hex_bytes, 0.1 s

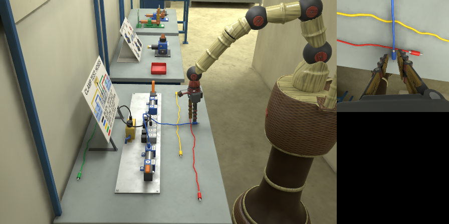R 173 973 1466, 6 100 0, -23 1 97, 27. Base. Camera 1880, 1 54 84, 100 -3 0

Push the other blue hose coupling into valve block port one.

80B8158518017FF81BCAC800800800
